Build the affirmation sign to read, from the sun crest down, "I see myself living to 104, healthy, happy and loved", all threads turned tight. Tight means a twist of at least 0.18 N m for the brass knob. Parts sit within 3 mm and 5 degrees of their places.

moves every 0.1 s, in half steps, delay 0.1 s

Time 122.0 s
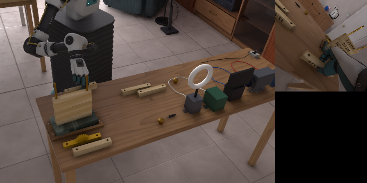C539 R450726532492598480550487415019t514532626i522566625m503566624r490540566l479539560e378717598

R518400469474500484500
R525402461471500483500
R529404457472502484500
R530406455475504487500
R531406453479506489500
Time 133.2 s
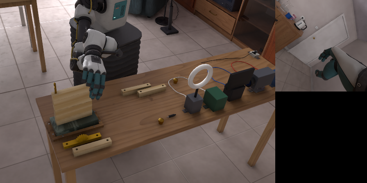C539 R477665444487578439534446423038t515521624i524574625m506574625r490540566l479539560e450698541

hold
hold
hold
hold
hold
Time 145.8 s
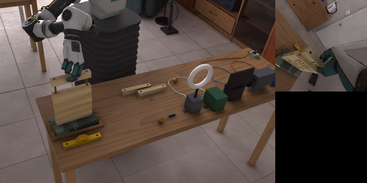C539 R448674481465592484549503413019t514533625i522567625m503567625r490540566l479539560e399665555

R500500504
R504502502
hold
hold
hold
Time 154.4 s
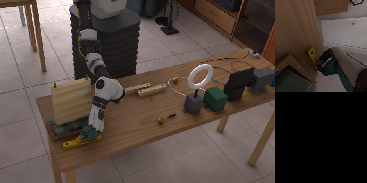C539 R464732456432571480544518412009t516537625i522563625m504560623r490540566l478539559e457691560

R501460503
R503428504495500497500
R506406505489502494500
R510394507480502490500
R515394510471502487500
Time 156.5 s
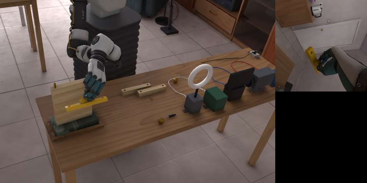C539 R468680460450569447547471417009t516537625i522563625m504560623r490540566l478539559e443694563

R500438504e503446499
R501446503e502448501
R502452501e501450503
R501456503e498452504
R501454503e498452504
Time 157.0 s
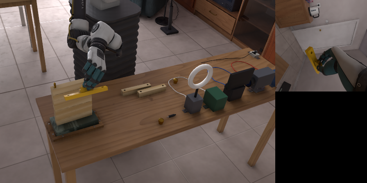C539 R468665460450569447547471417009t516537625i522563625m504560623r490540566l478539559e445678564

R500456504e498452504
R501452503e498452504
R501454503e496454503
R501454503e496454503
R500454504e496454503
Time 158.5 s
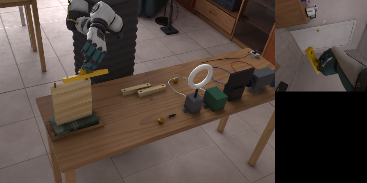C539 R468648460450569447547471417009t516537625i522563625m504560623r490540566l478539559e445658566

R485500524511500506500
R470502545519498512500
R456504563524498515500
R448514570529498517500
R446522569533500519500
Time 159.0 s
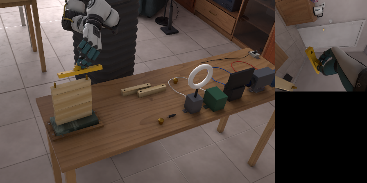C539 R459650472444571458551489414009t516537625i522563625m504560623r490540566l478539559e437659567

R457534557535502520500
R470542541533502519500
R484546523528502516500
R491544513521500511500
R496532507512500506500
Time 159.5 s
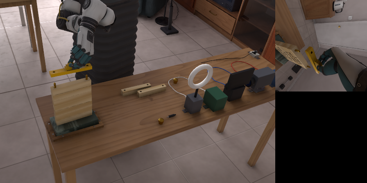C539 R452660481434571475550516415009t516537625i522563625m504560623r490540566l478539559e433660569

R498520504
R501512503
R501510503
hold
hold
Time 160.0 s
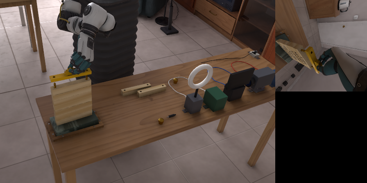C539 R451666481432570478549521415009t516537625i522563625m504560623r490540566l478539559e434661570

hold
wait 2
R495498504498498495500
R493500505496494491500
R495504506
R497506505497498496500
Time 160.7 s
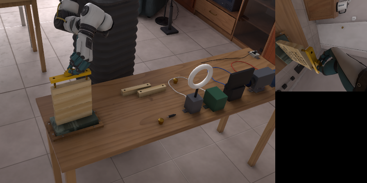C539 R450666481436572475552517416009t516537625i522563625m504560623r490540566l478539559e430661571

R503510504
R503510504
R501508503
R501504503
hold
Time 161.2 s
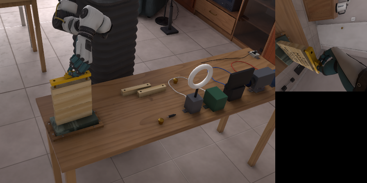C539 R450670482436573474552516416009t516537625i522563625m504560623r490540566l478539559e428662572

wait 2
R501498503
R502502501
R504502502
R504498505
R502496501
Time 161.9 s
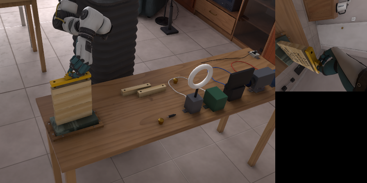C539 R451671482436573474552516416009t516537625i522563625m504560623r490540566l478539559e428662573

R498496499
R497496501
R497496505
R499500506
R501502503
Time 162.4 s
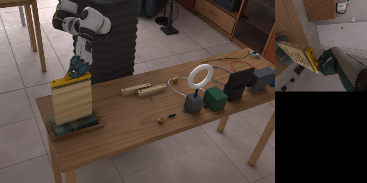C539 R450671482436573474552516416009t516537625i522563625m504560623r490540566l478539559e428662572

R504502502
hold
hold
hold
hold
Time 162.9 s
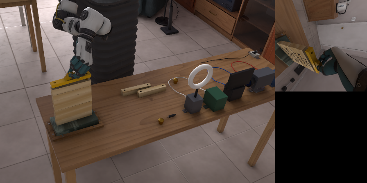C539 R451671482436573474552516416009t515537625i522562625m504560623r490540566l478539559e428663573

R501486503
R501474503
R501466503
R501470503
R499480502
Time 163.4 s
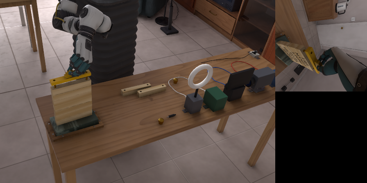C539 R451667482436573474552516416009t515537625i522563625m504560623r490540566l478539559e428661571

hold
R501494503
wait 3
R501498503498502499500
R501502503
R501506503
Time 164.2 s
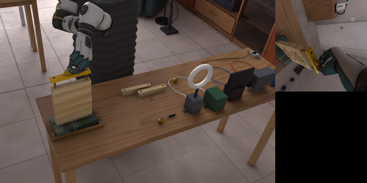C539 R451666482436573474552516416009t515537625i522563625m504560623r490540566l478539559e428661571

R501508503
R501508503
R500510504
R500508504
R501506503
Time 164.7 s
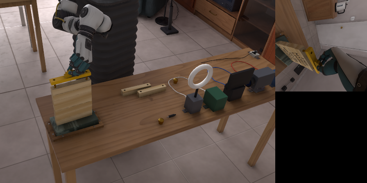C539 R450669482436573474552516416009t515537625i522563625m504560623r490540566l478539559e428662572

hold
hold
hold
R503498504
R504500502500502500500
R504500502
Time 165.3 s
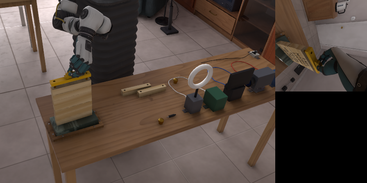C539 R451670482436573474552516416009t515537625i522563625m504560623r490540566l478539559e428662572

R504498502
R502498501
R498496499
R496496503
R495496504
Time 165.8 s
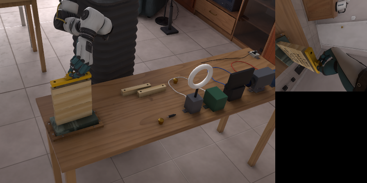C539 R451671481436573475551516415009t515537625i522562625m504560623r490540566l478539559e429662572

R500500504
R503502504
hold
R501502503
hold
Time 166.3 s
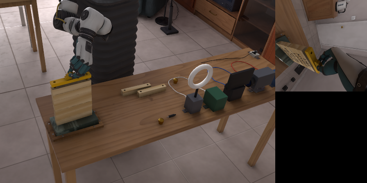C539 R451671482436573475551516415009t515537625i522563625m504560623r490540566l478539559e428663573

hold
hold
R501500503
R501506503
R501510503
R501508503
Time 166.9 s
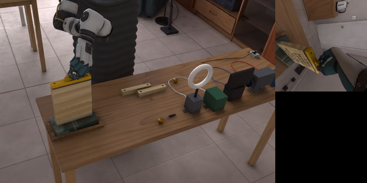C539 R451673482436573475551516415009t515537625i522563625m504560623r490540566l478539559e428663574

R501504503
hold
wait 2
Rt500507498i500497499m500497499
R501494503t501500500i500499500m500499500
Rt500498500i500502500m500502500
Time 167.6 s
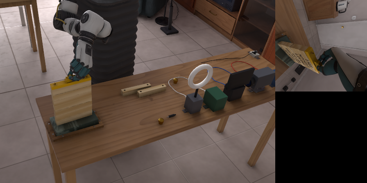C539 R451674482436573475551516415010t516536625i522563625m504561623r490540566l478539559e428663574

Rt500496500i500504500m500504500
Rt499489499i500508500m500509500
Ri501506500m501508501
Rt500493499i501501500m501503501
R501488503t500491500i501505500m501507501
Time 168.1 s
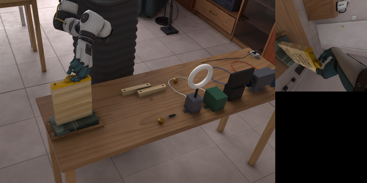C539 R451674482436573475551516415029t515526624i523570625m505569624r490540566l478539559e428663574

R501474503m501506501
R510456512498496495500
R525442526495492488500
R543444543492488480500
R556458554491484475500
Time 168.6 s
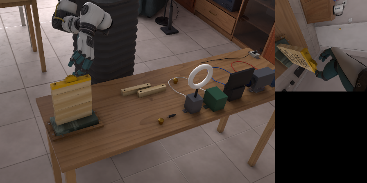C539 R454666484441575471555511417041t515519624i524575625m506575625r490540566l478539559e427662573

R563478557492480471500
R565492556495476470500
R565506554497474471500
R564518551499474472500
R563530548502472474500
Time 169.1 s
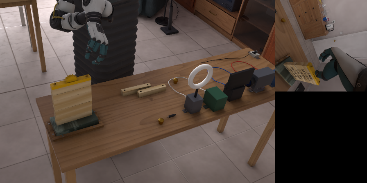C539 R470663497467585458570492429041t515518624i524575625m506575625r490540566l478539559e423666579

R564538546506470476500
R563548544508470480500
R561558538511468483500
R560566536513468484500
R559570535515468488500
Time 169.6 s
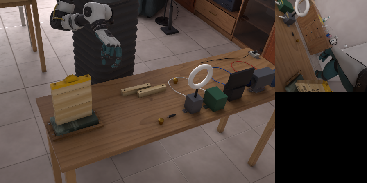C539 R488677509496592460585481450041t515518624i524575625m506575625r490540566l478539559e420671591

R558576537518468491500
R556580536521468495500
R554580535522468498500
R554582535521468502500
R551584536522470505500
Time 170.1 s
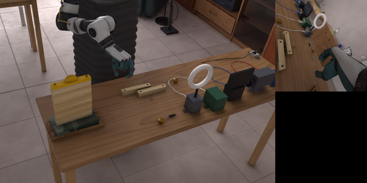C539 R501696517508597475594484470041t515518624i524575625m506575625r490540566l478539559e426674595

R551584536523472507500
R548580534522474509500
R544574532520476513500
R534562529517480511500
R527544523513484509500
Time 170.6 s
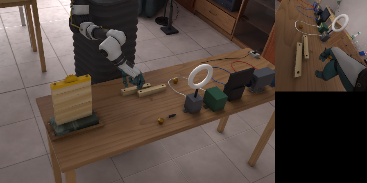C539 R512717526503600495599496490041t515518624i524575625m506575625r490540566l478539559e442675594

R515526515508490506500
hold
hold
hold
B500500501
B500500508
